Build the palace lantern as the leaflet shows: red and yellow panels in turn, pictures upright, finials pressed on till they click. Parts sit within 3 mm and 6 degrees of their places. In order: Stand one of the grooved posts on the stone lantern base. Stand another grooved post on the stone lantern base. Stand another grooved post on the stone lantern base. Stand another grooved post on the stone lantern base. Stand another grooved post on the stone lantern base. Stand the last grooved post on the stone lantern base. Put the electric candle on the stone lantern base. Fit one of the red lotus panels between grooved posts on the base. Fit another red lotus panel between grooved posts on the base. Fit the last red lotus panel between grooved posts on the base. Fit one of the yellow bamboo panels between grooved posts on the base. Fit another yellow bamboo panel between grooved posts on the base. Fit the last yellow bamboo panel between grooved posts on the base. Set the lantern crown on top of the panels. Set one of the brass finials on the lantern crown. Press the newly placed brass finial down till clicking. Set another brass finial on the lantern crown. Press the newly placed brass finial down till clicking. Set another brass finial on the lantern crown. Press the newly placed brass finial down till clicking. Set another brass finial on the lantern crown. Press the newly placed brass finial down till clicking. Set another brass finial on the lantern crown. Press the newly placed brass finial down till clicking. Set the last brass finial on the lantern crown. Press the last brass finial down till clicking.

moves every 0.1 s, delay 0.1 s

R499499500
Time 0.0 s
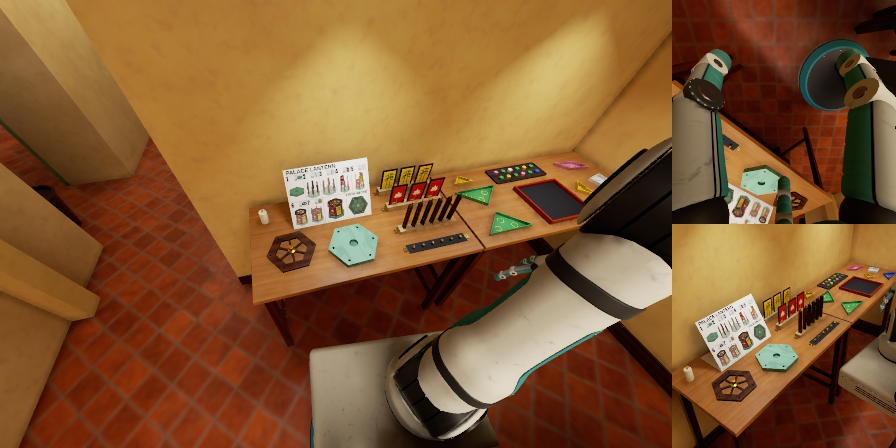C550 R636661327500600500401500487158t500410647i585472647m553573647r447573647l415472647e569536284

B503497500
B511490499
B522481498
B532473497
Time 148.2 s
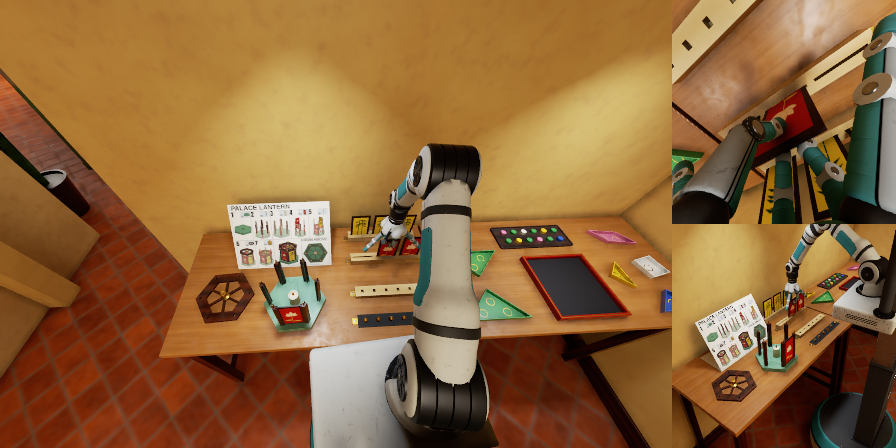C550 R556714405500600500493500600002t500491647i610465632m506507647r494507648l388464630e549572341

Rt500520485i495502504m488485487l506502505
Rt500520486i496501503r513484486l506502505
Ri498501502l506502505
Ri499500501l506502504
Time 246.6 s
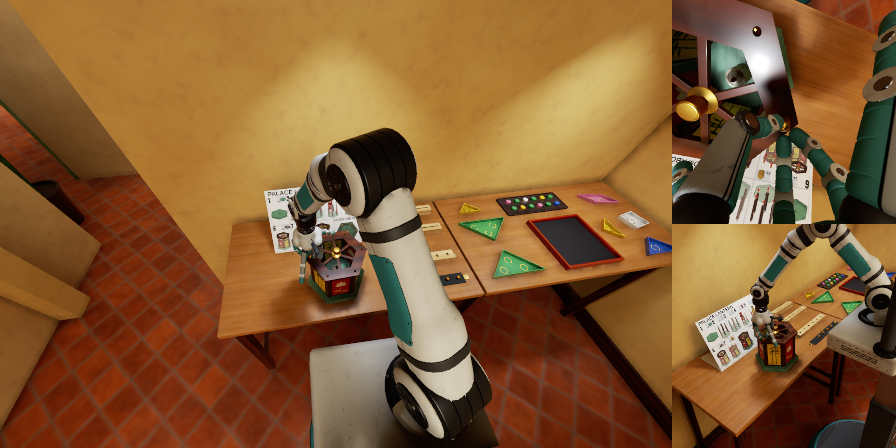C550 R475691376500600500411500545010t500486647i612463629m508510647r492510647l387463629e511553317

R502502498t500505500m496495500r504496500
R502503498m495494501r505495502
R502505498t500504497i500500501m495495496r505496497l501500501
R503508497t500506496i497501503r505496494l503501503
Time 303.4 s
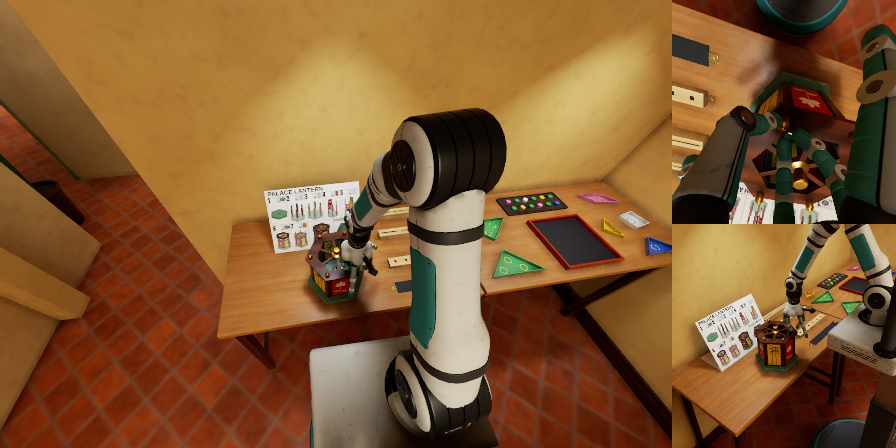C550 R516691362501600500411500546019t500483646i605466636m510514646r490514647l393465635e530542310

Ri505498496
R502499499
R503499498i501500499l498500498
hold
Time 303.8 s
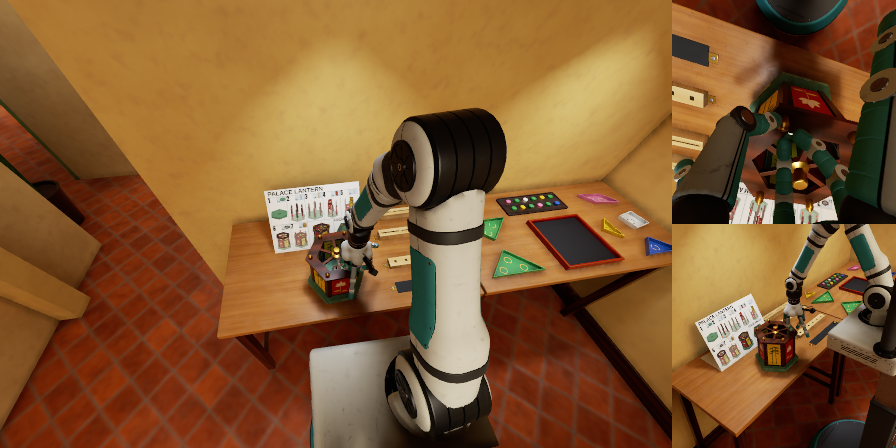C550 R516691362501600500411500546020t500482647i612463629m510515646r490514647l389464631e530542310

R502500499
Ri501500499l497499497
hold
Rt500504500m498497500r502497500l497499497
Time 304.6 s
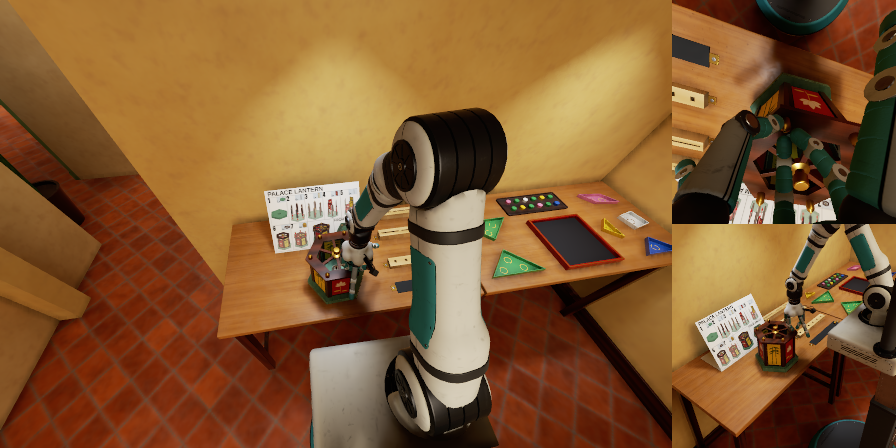C550 R516691362501600500411500546012t500487647i613463629m509512647r492511647l389464631e530542310

R501502499t500506500m497496500r504495500
R501503498t500503499m496495499r502498500
R502504498m497497500r502498499
R502507497t500507495i498501502m496495496r505494495l500500499
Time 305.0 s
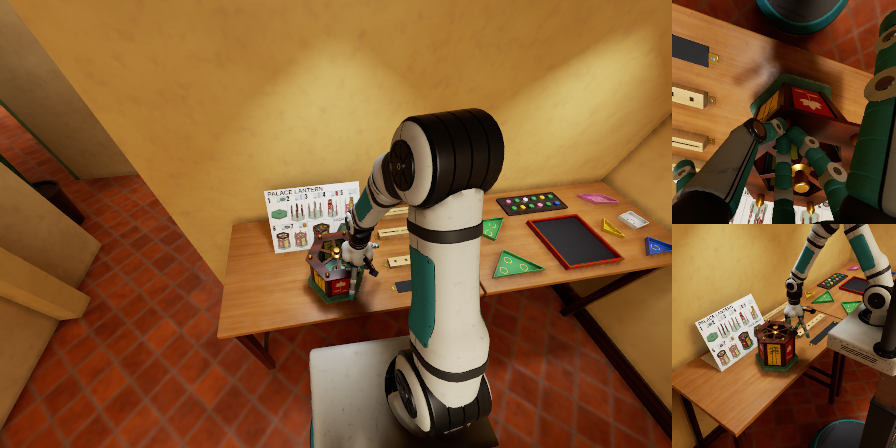C550 R516692362501600500411500546004t500491648i613463629m507509648r494508648l388464630e530543311

R502509497i496501504m496496496l501500501
R501509497t500507496i495501504l501500501
Ri496501504
Ri498501502l501500500
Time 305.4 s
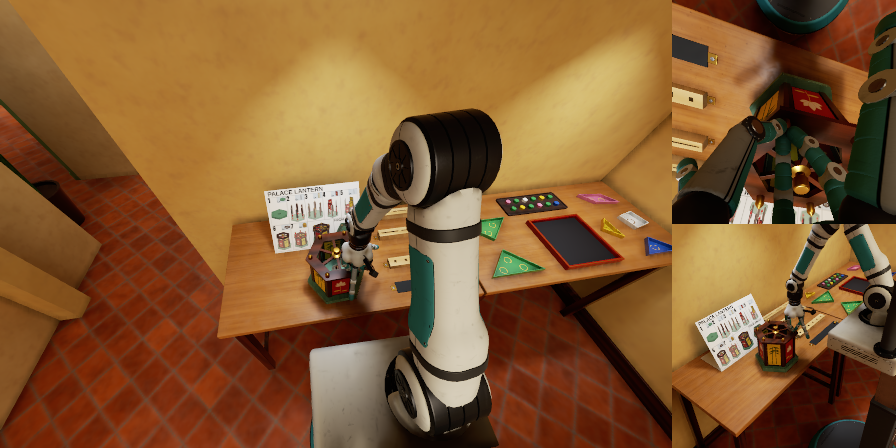C550 R516693362500600501411500546003t500492646i610464632m507508647r494507647l390464632e530543312

Ri498501501
Ri500500499
R502502497t500503499i501500499m498498499r503497499l499500500
R502493497t500499500i501500500m500499500r500499500
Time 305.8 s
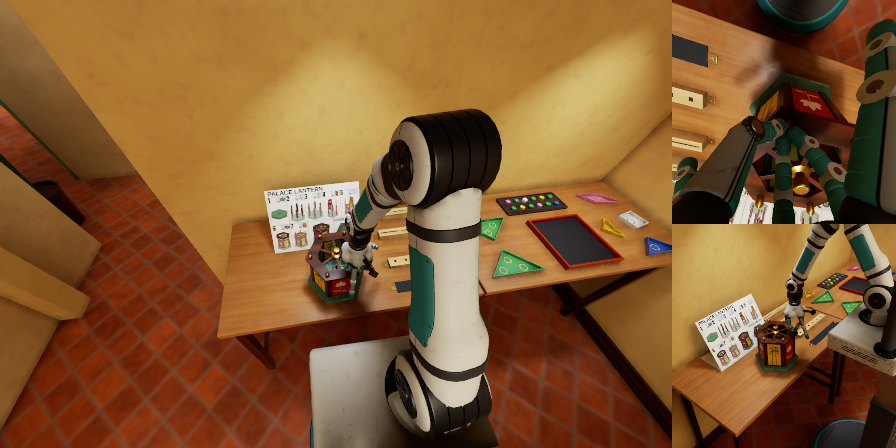C550 R516693362500600501411500546003t500492646i606465635m507508647r494507647l392464633e530543312

R504480499i499500502m500501500r500501500
R507466499t500498500i500499500m500501500r499502500
R515466500t500495500i503499498m502504499r498505499l498499499
R527477503t500492500i504499496m503507499r497507499l497499498
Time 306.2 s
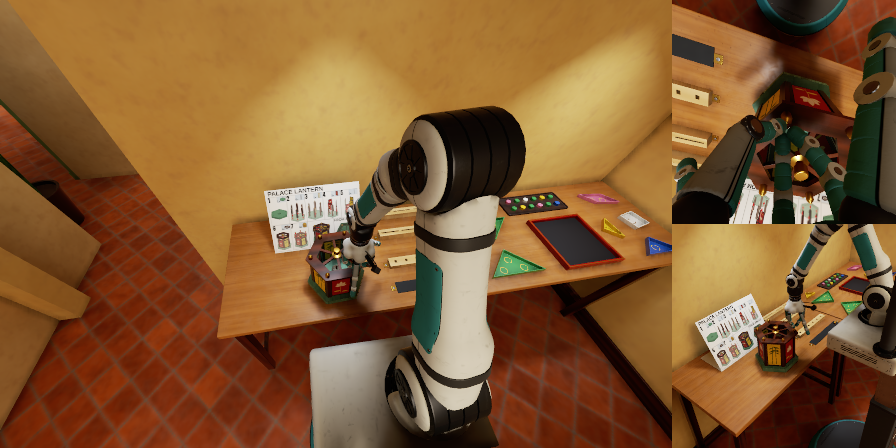C550 R518685361500600500411500546005t500491646i607465634m508508647r493508647l391464632e533539304

R538495506t500489500i504499497m505509500r495508500
R544512507t500491500i504499496r495507500l498500498
R547522507i504499496
R549524508
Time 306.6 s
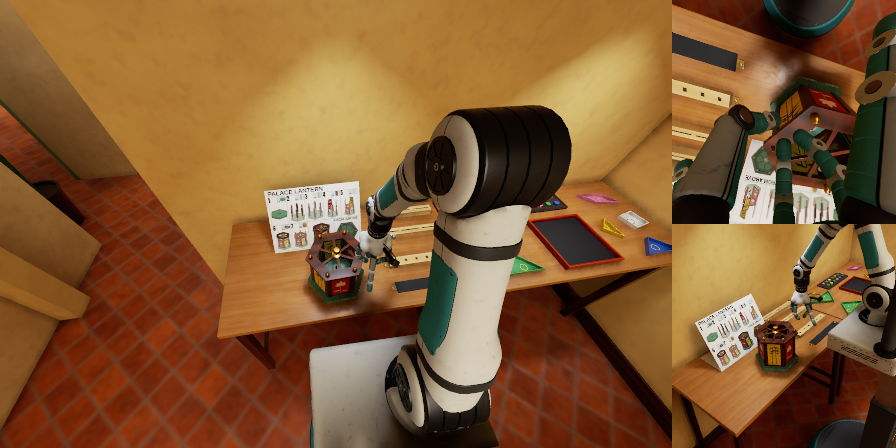C550 R532682364500600500411500546023t500480646i611464631m512516646r489515646l389464630e538538303

R549524507
R549524507
R549524507
R549525507
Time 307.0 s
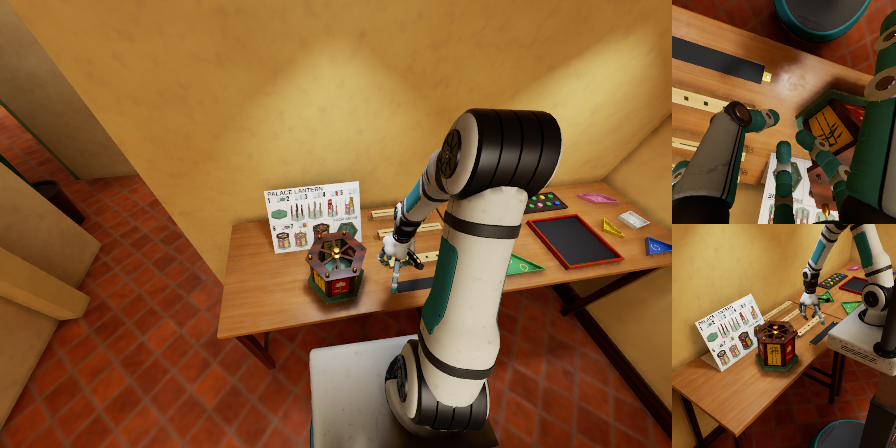C550 R553692368500600500411500546028t500478646i613463629m513518647r487517646l388464630e547544313

R549525507
R548525507
R548524507
R548524507
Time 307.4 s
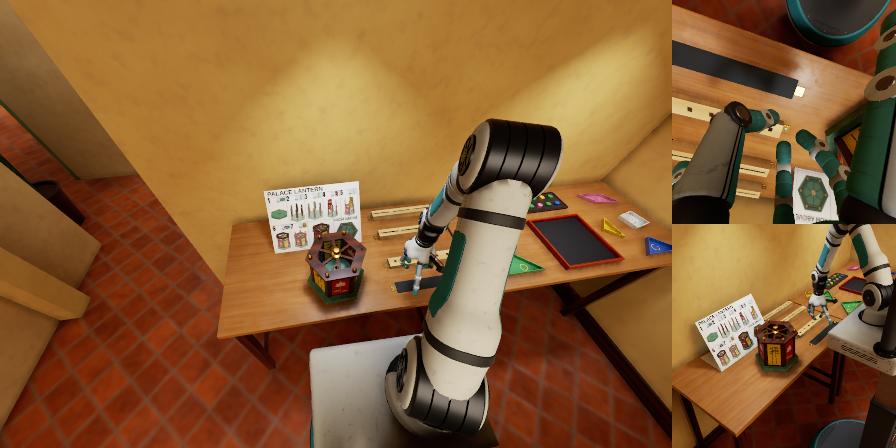C550 R574703371500600500411500546028t500478646i613463629m513518647r487517646l388464630e559552323

R548524507500499499500
R548524507
R548524507
R548524507
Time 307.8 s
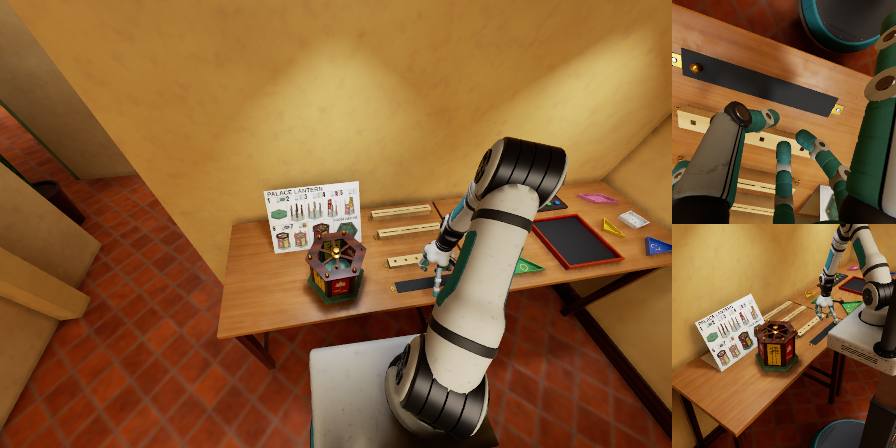C550 R594714375500600499411500545028t500478646i613463629m513518647r487517646l388464630e572564329

R548524507
R547524507
R545523507
R542521506
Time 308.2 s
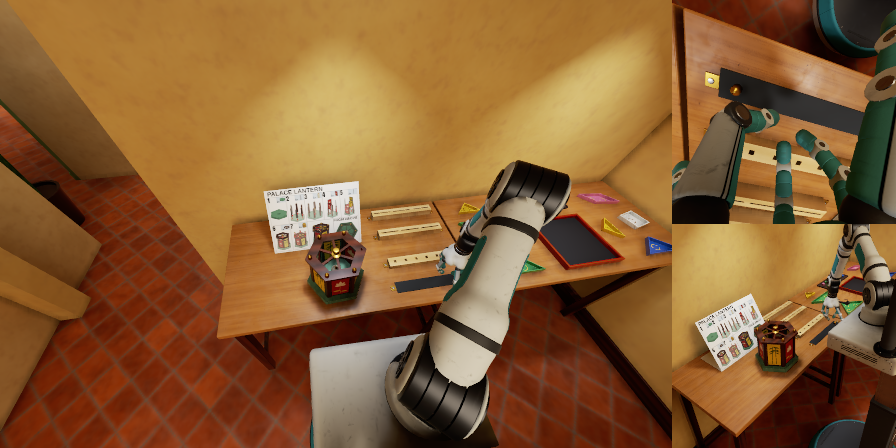C550 R615725378500600499411500545028t500478646i613463629m513518647r487517646l388464630e585577332

R535518505
R526513504
R516507502
R506502500
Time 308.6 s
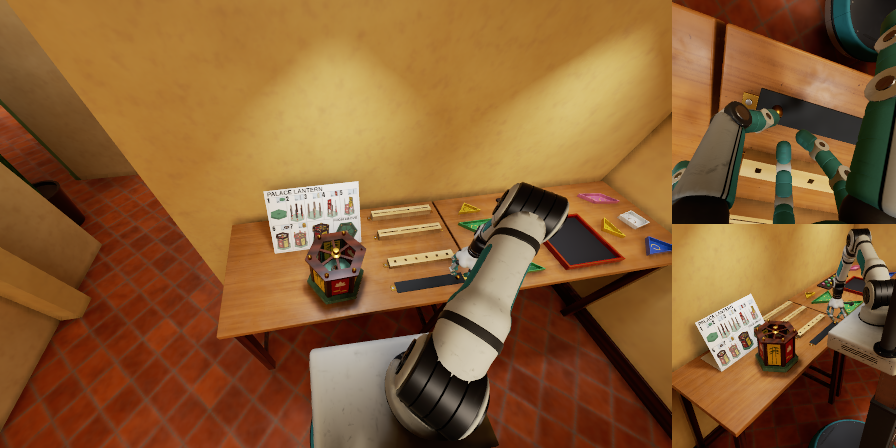C550 R631734381500600499411500545028t500478646i613463629m513518647r487517646l388464630e593590332

R500499499501500500500
R499499499
hold
hold
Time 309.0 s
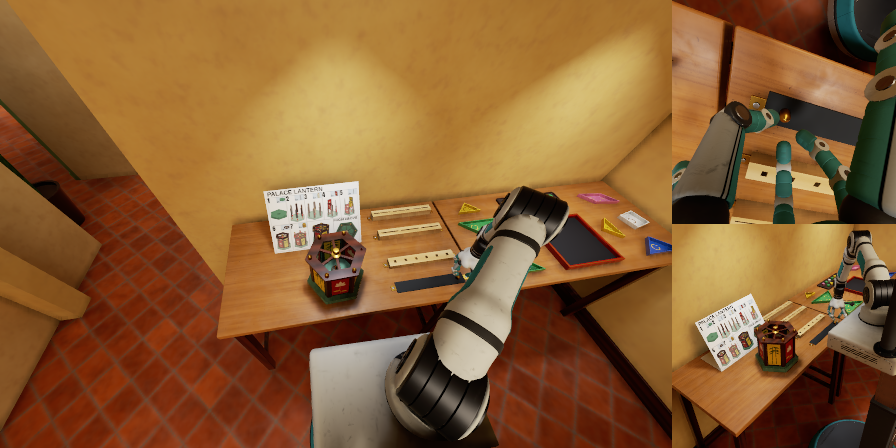C550 R633734381500600500411500545028t500478646i613463629m513518647r487517646l388464630e594591332

hold
hold
R497498499
hold
hold
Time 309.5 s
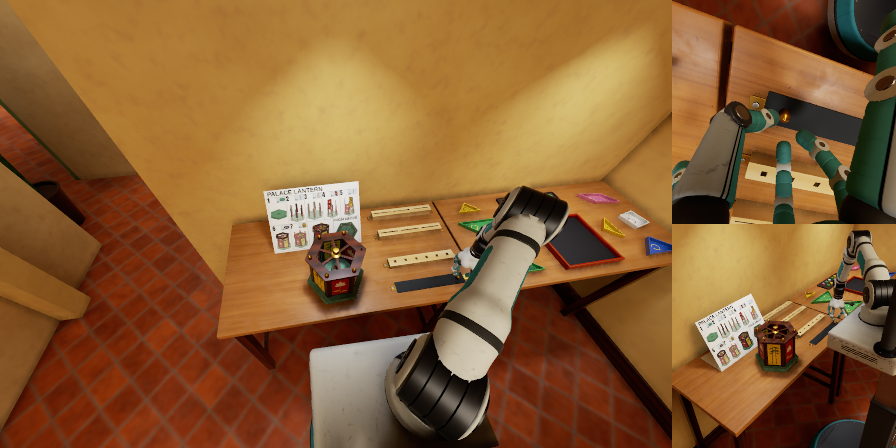C550 R632734381500600500411500545028t500478646i613463629m513518647r487517646l388464630e594591332

hold
R499509499
R499518499
R499520499
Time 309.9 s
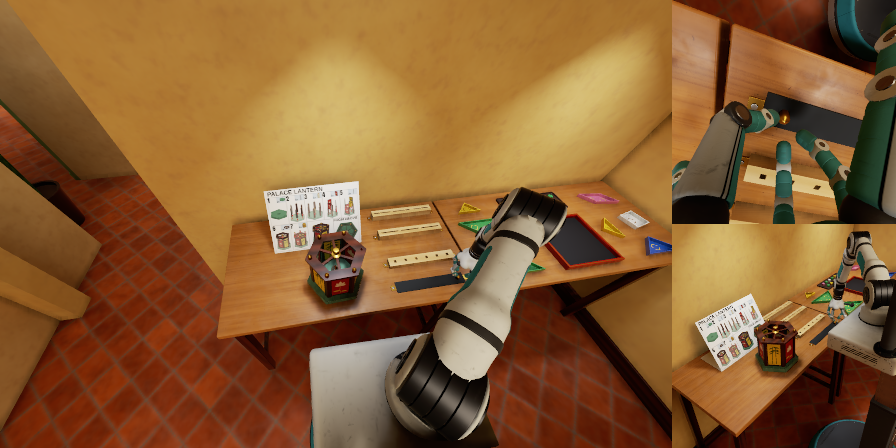C550 R632737381500600500411500545028t500478646i613463629m513518647r487517646l388464630e594592333

R500516500
R499509499
R499502499
hold
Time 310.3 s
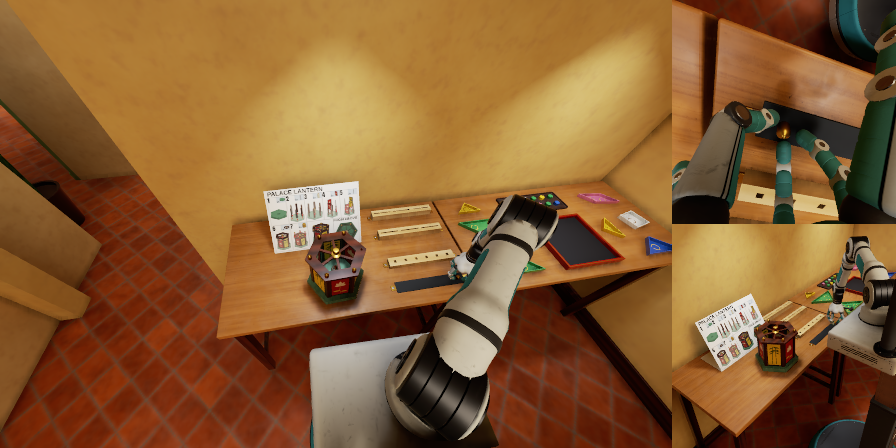C550 R632743381500600500411500545028t500478646i613463629m513518647r487517646l388464630e595598334

hold
Rt500503500m498497500r502498500
Rt500504500m497496500r503497500
Rt500504500m497496499
Rt500504500m497495499r503496500
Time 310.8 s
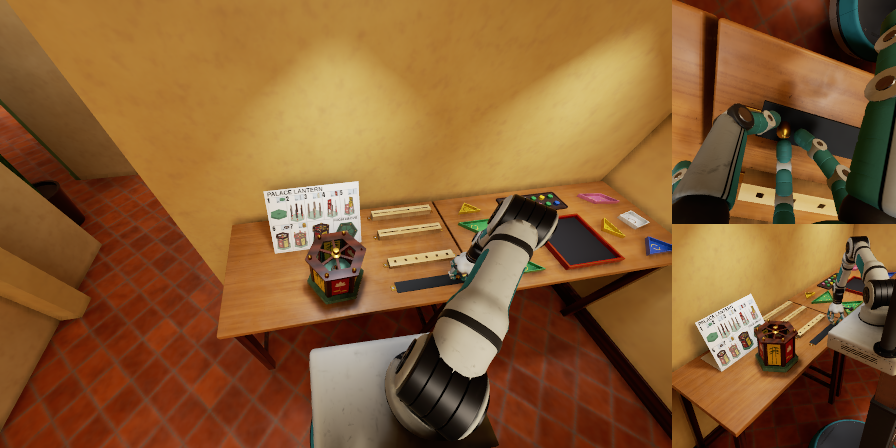C550 R632743382500600500411500545022t500481646i613463629m511515647r489516646l388464630e595598334

Rt500504500m497496500r502496500
Rt500504500r503496500
Rt500505500m497496500r503496500
Rt500501500m499499500r500499500
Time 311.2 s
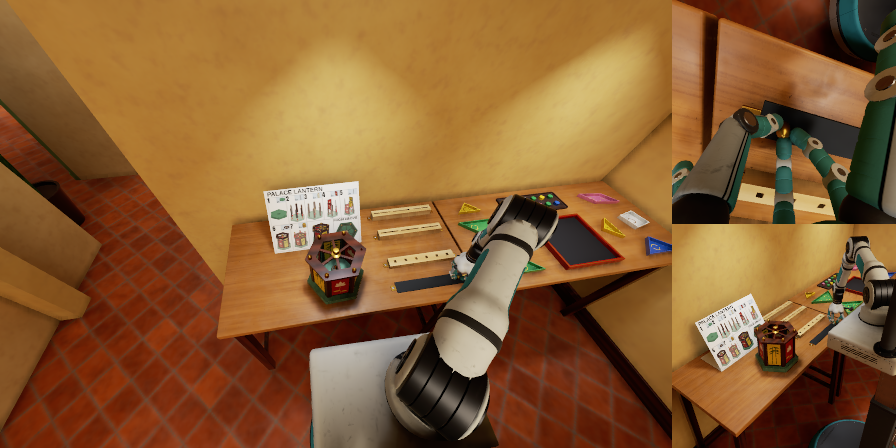C550 R632743382500600500411500545014t500485647i613463629m509512647r491512647l388464630e595598334

Rt500509495i497501503m494493495r505493495l502500502
Rt500517488i494502505m490486489r510487489l506502505
Rt500523483i494502505m487482485r513483485
Rt500522484i494502505r512484487l506502505
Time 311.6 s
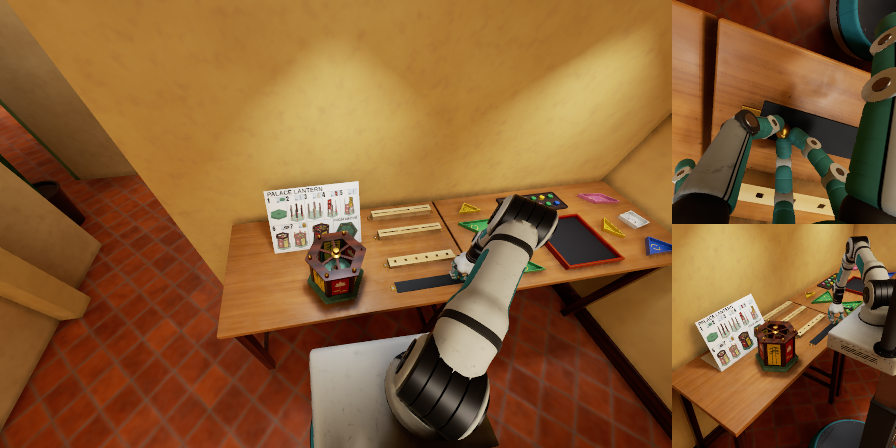C550 R632743382500600500411500545010t500487646i609465632m507510646r492511646l391465633e595598334

Rt500521485i494502505l506502505
Ri494502505l506502505
Ri494502504l506502504
Ri494502504l507502504
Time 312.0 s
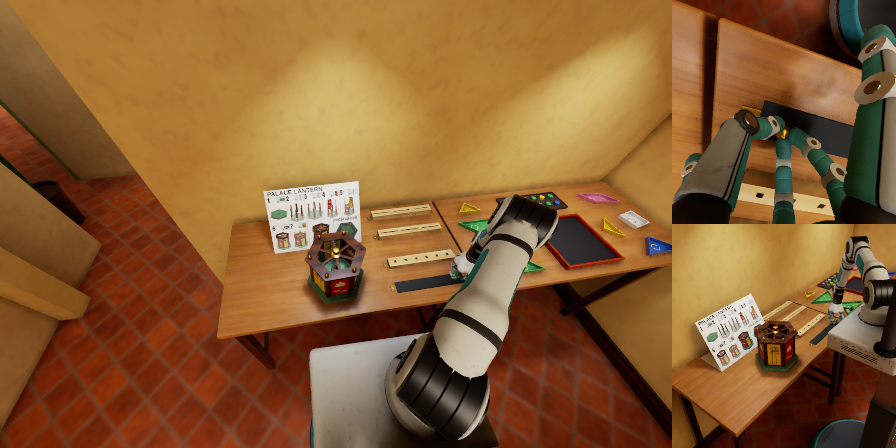C550 R632743382500600500411500545010t500487645i603467638m507510646r492511646l398467638e595598334

Ri493502504l506502503
R499495499i493502504l506502504
R499489499i493502504l507502503
R496480499i494502503
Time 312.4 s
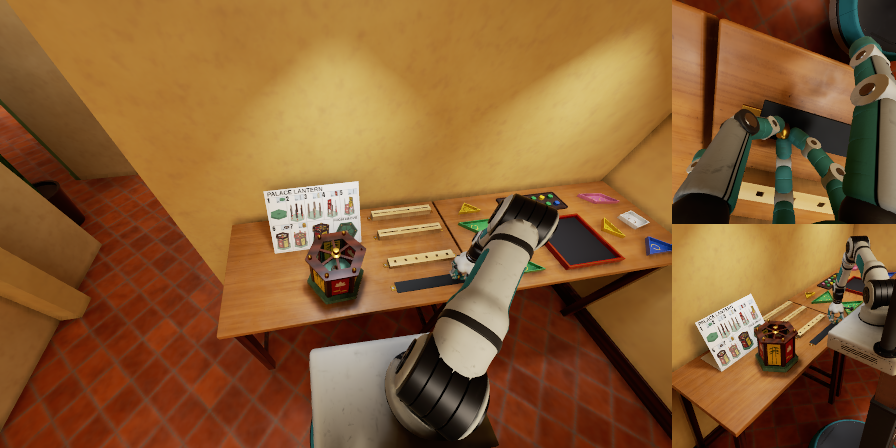C550 R632742381500600500411500545010t500487645i595469642m507510646r492511646l405469643e595598334

R490472499
R479468500500499500500
R464470501
R454473502500499500500
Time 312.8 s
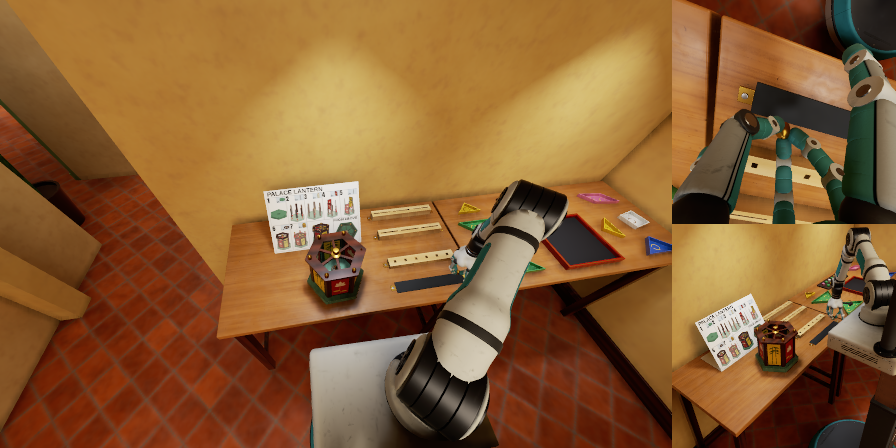C550 R625731382500600501410500544010t500487645i590471645m507510646r492511646l410471644e591588333

R452474502499498500500
R453473501499498500500
R452473501500498501500
R452473501500498501500
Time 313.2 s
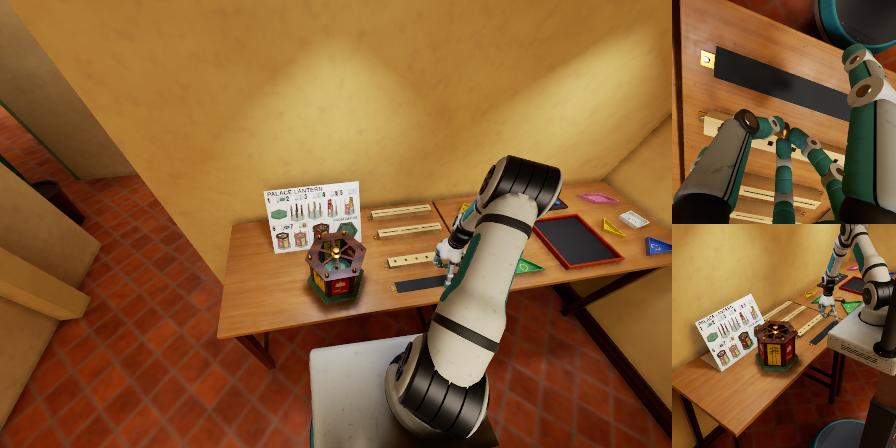C550 R605719383501600500409501542010t500487645i590471645m507510646r492511646l410471644e579574332

R453473501500498500500
R453474501500498500500
R453474501500498501500
R453474502500498501500
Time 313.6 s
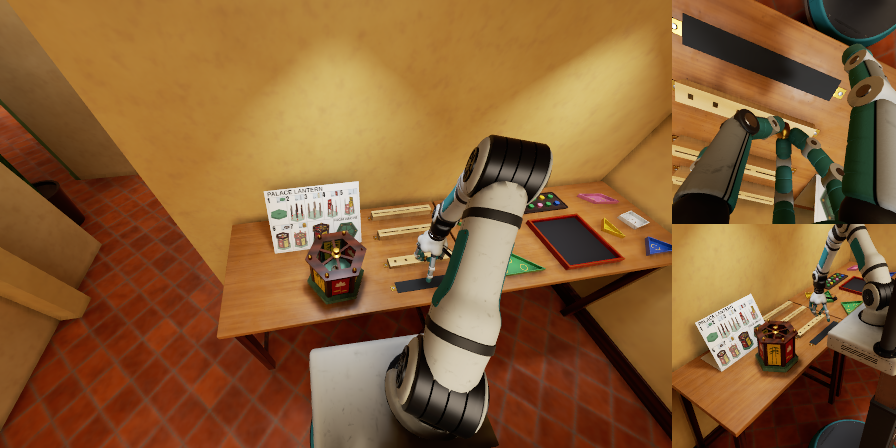C550 R585708383501600500408501539010t500487645i590471645m507510646r492511646l410471644e566562330

R453473502499497501500
R453473501499497501500
R453474501500498501500
R453474501500498501500
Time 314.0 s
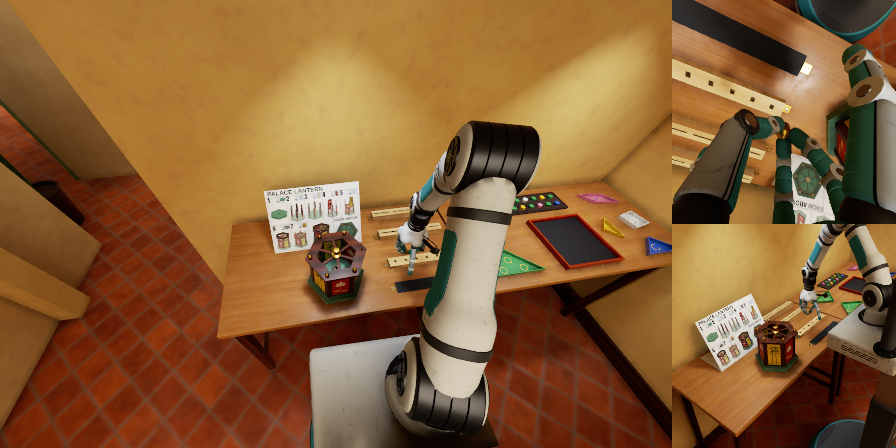C550 R564697384501600500407501536010t500487645i590471645m507510646r492511646l410471644e554553325

R453473502500498500500
R454473502500498500500
R454474501500498501500
R455478501500498501500t500520486r513485487l501500501
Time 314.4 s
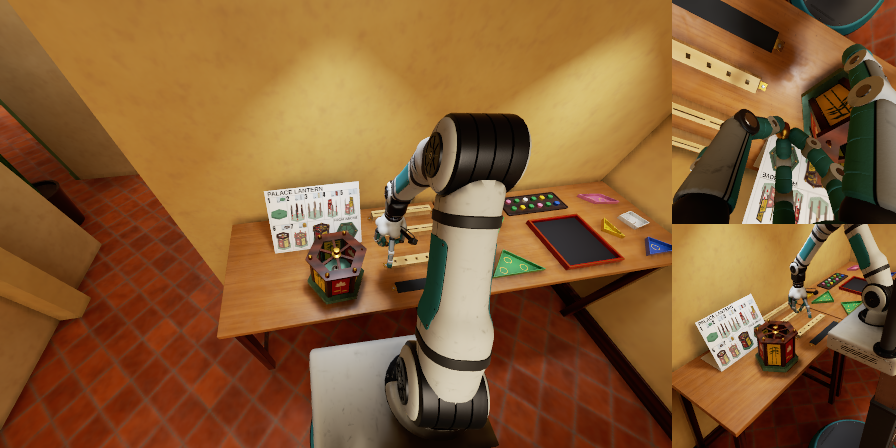C550 R543685385501600500406501533010t500487645i590471645m507510646r492511646l410471644e544547318

R457486501
R464500501500499501500
R474515501500499501500
R485523500
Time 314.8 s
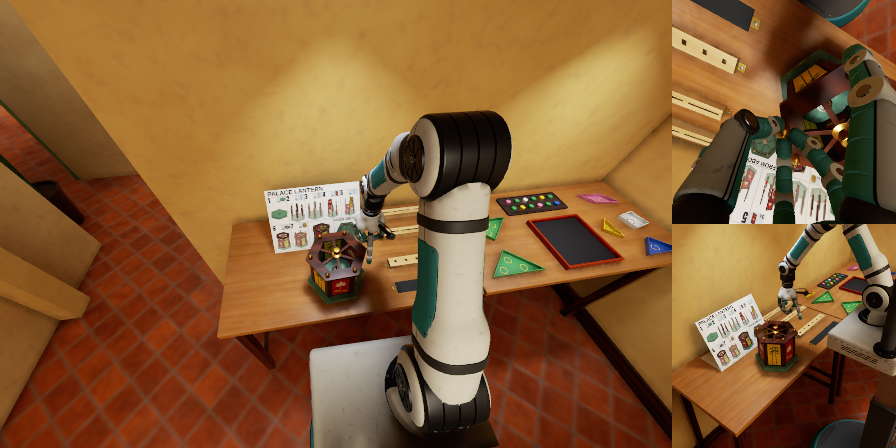C550 R526682386501600500405501531010t500487645i590471645m507510646r492511646l411471645e536545316

R495522500
R500515499
hold
hold
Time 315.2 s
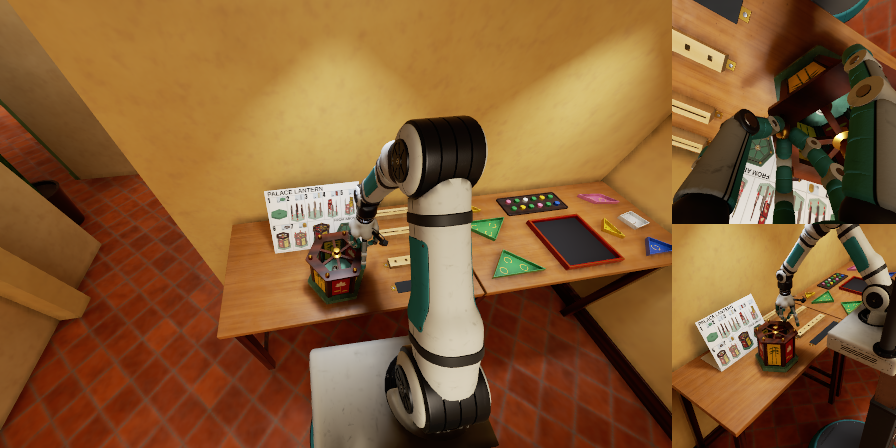C550 R523691386500600500405500531010t500487645i590471645m507510646r492511646l411471645e533549321

hold
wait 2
R502500500
R503500500
R503499499
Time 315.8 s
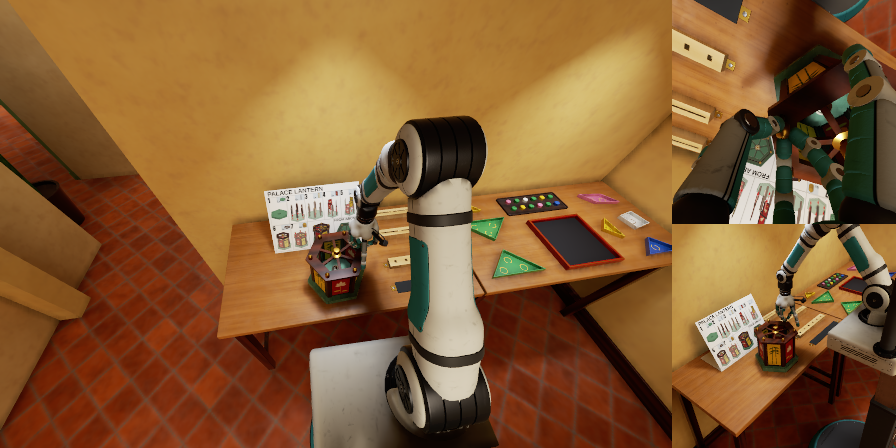C550 R523691386500600500405500531010t500487645i590471645m507510646r492511646l411471645e534550321

hold
hold
hold
R501500499
R501503499
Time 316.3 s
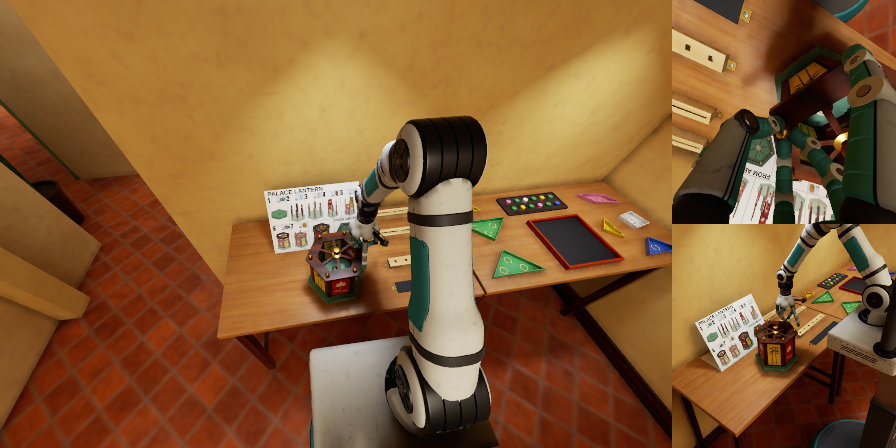C550 R524691386500600500405500531010t500487645i590471645m507510646r492511646l411471645e534550321

R501504499
R501505498
R501505498
R501505499
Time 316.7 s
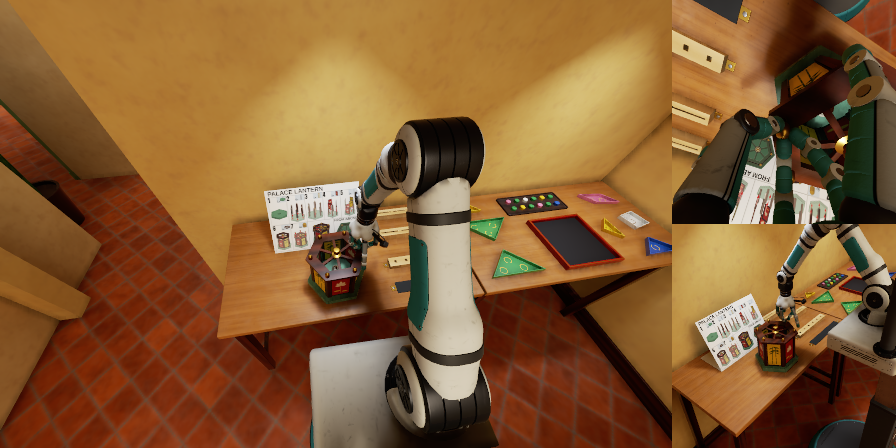C550 R524693386500600500405500531010t500487645i590471645m507510646r492511646l411471645e534550322

R501504500
R501504499
R501504499
hold
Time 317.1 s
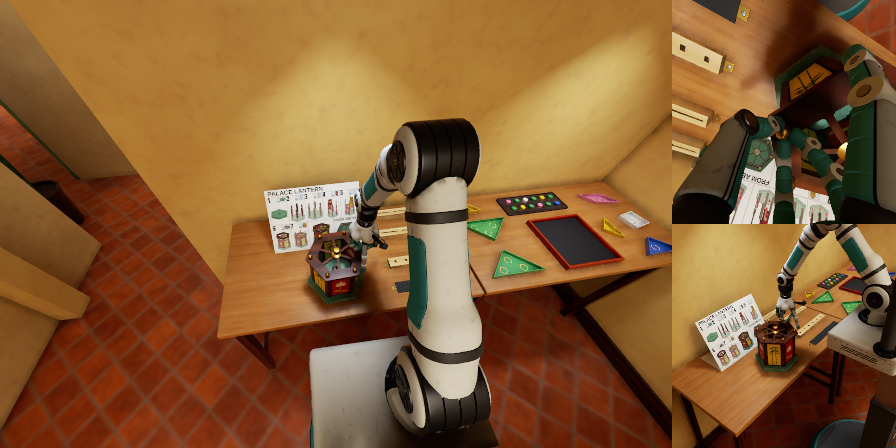C550 R524695386500600500405500531010t500487645i590471645m507510646r492511645l411471645e533552324

R501499499
hold
hold
hold
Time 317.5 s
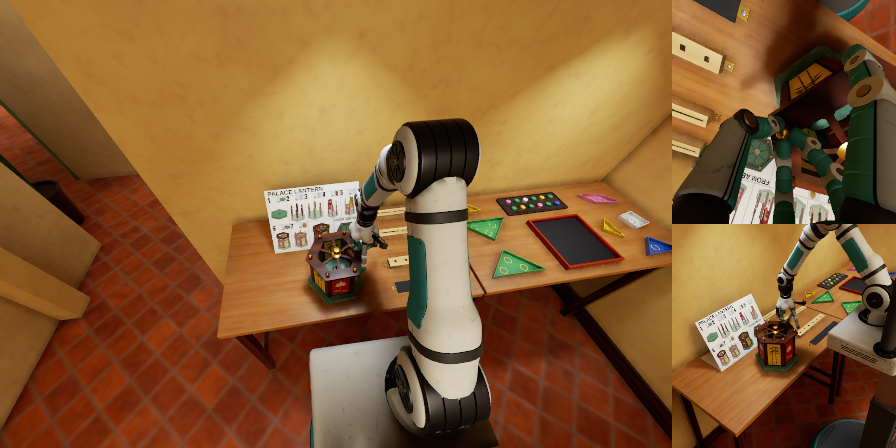C550 R524695386500600500405500531009t500487645i590471645m507510646r492511645l411471645e533552324

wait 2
R501499499t500518489m489486488r510487490
Rt500508496m495494496r504494496
R501498499t500499500m500499500r501500500
Rm501500500r500501500
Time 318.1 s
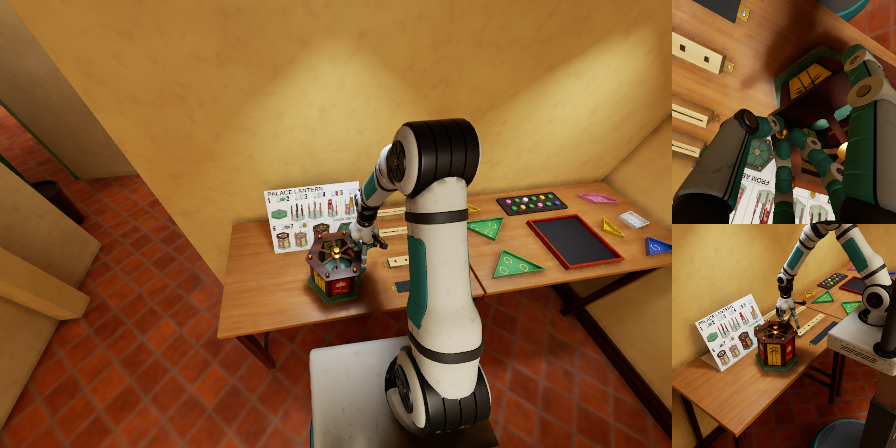C550 R524695386500600500405500531011t500486646i590471645m507510646r492511646l411471645e533552324

R501498499t500500499m500500499
R501497499t500500499m500501499r500501499
R502495499r500501499
R502493499
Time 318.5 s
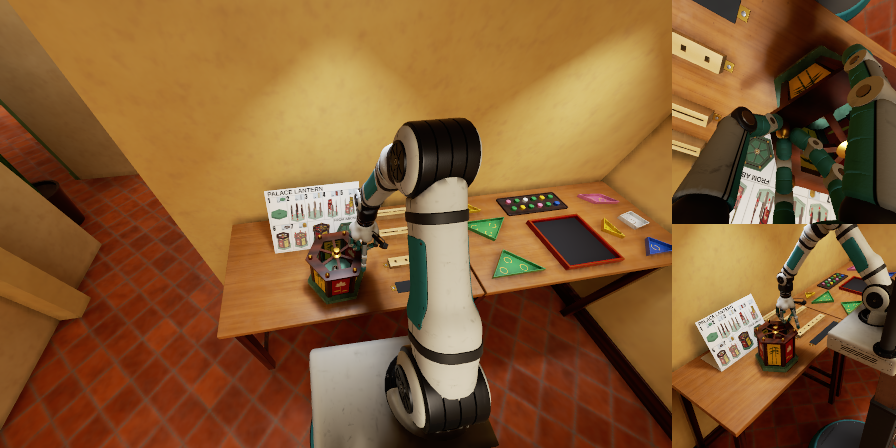C550 R524694386500600500405500531014t500484646i590471645m509511646r491512646l411471645e533551323

R502492499
R501493499
R501496499
hold
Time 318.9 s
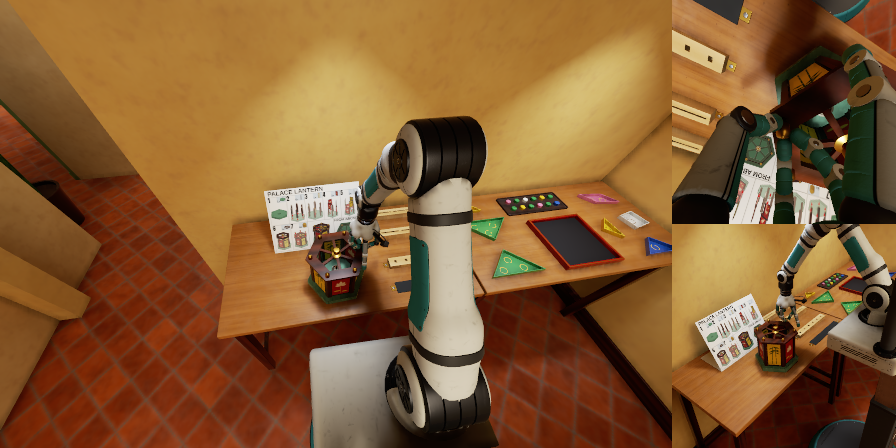C550 R524691386500600500405500531015t500484645i590471645m509512646r491513645l411471645e534550322

hold
Rt500501501i523493484m499498501r500499501l476492484
R501500499t500503501m498497501r501498501
R501501499m497497500
R501501499t500499500m499499499r502497500
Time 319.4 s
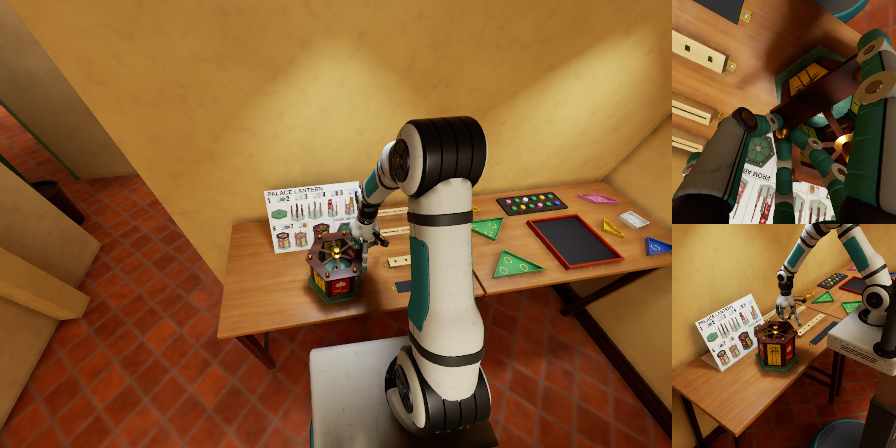C550 R524691386500600500405500531014t500485647i606466635m508511647r491513646l394465635e534550322

R501501499t500505497i502499499m497495497r502497498
R502502499t500515491i498500502m492489492r507491493l502501502
R502503498t500523485i494502505m488483487r511485488l505502505
R501504498t500524484i494502505m487482486r512484487l507503506
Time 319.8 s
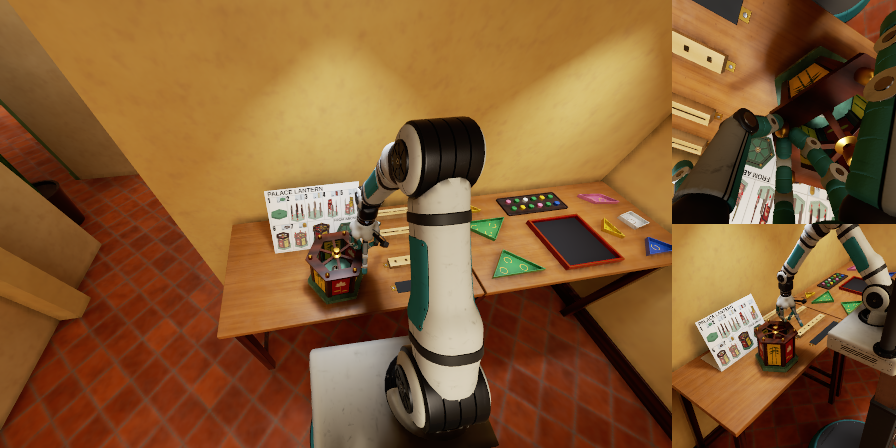C550 R524692386500600500405500531011t500486646i612464629m507510647r492511646l388463630e534550322

R501504498i494502505m488482486l507502506
R501504498t500522485i494502505l506502505
R501503498i494502505l506502505
R501501498i494502504
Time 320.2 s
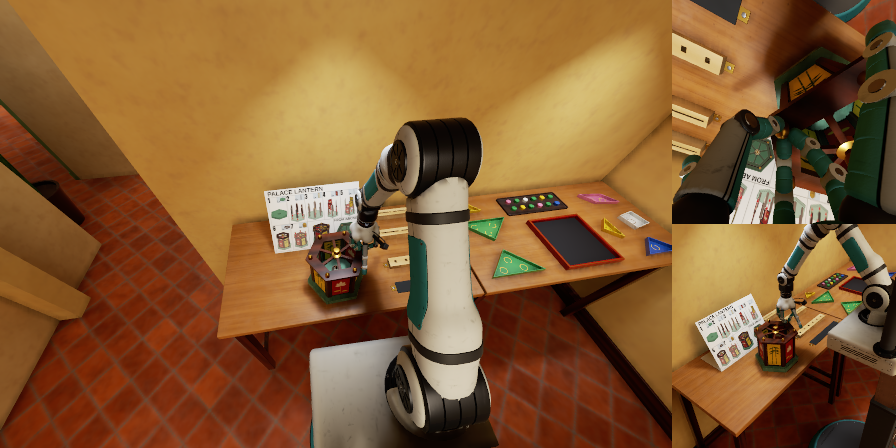C550 R524694385500600500405500531009t500487646i605466636m507510646r492511646l395466637e534551323

Ri494502504
Ri493502504
Ri493502504
R501502498
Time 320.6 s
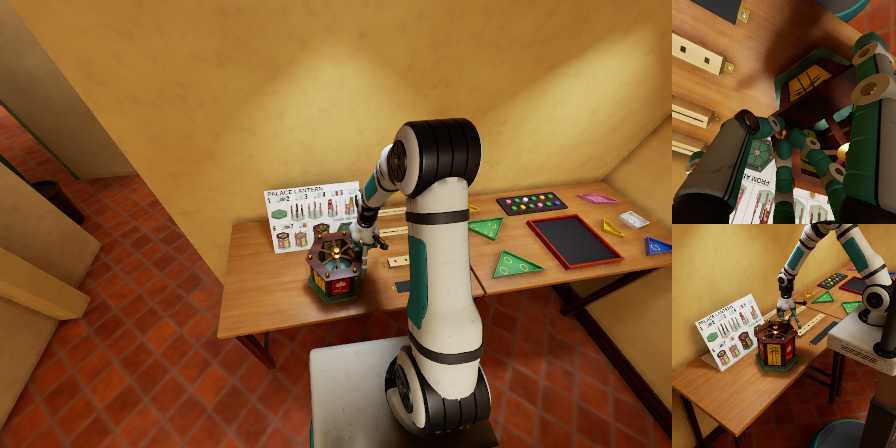C550 R524695385500600500405500531009t500487646i598468641m507510646r492511645l400468640e533551323

R502503498i495502503
R502504497
hold
hold
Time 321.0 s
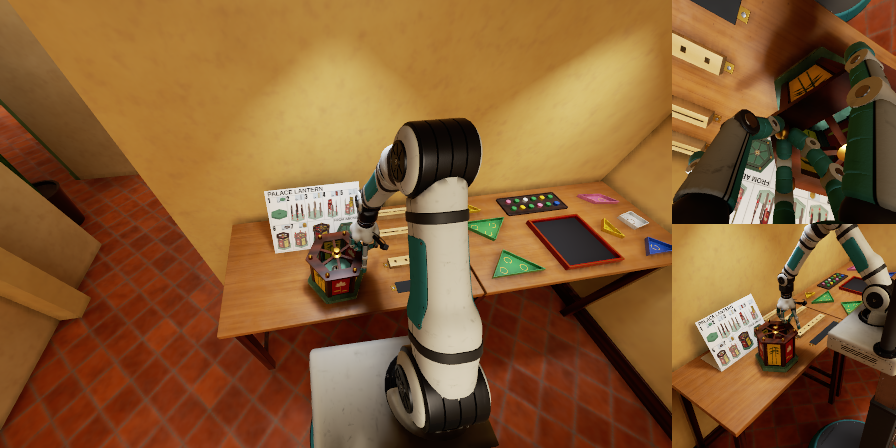C550 R524695385500600501405500531009t500487646i591471644m506510646r492511645l400468640e534551324

R501504498
hold
R501505497
R501507497
R502507496
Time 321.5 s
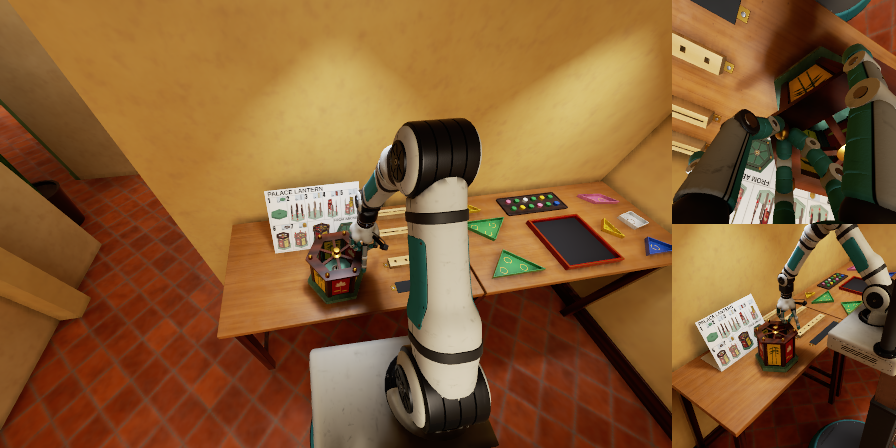C550 R524695385500600501405500531009t500487646i590471645m506509646r492511645l400468640e533551324

Ri499500500m489482487r511484488
hold
hold
R501498497t500511493m494491494r506492494
R501488497t500501500i501500500m499500500r501500500
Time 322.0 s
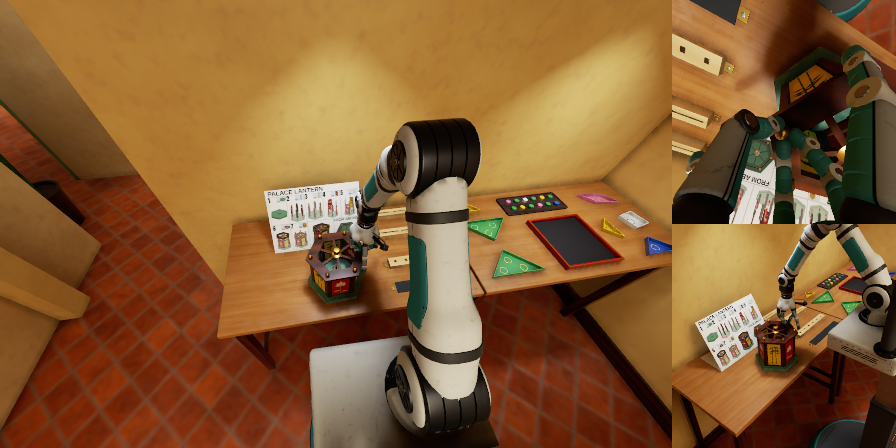C550 R524695385500600501405500531009t500487646i589471645m506509646r492511645l400468640e533551324

R502474498t500499500m500500499r500501500
R505462498500501500500m500500499
R516465497500503500500t500495500i508497495m504504500r498503500l495498496
R527475497500505500500t500492501i513496492m506508501r495506501l493498495
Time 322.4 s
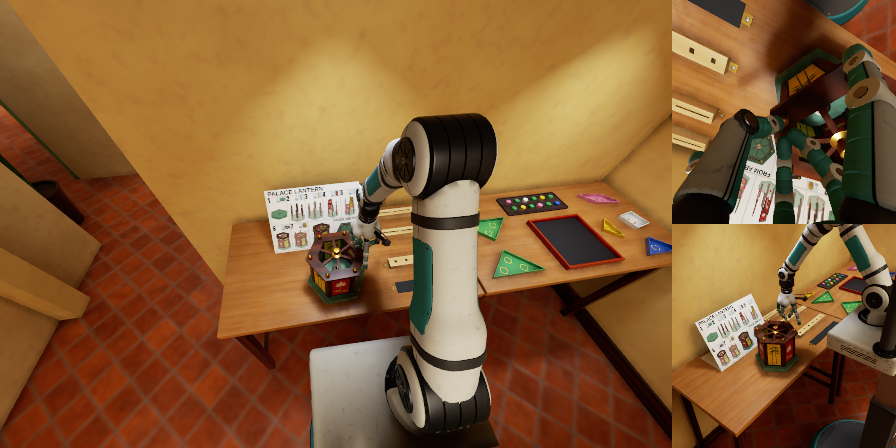C550 R525686384500600500405500532010t500486646i590471645m507510646r492512645l400468640e535546317

R539486496499508500500t500489501i516495489m507510501r493509501l490497492
R547494494499512500500t500488501i514495490m508510501r492510501l494498495
R550498494500514500500t500491500i510496492m506509500r494509500l496498496
R549498494500513500500i506498495r496505500l496499496
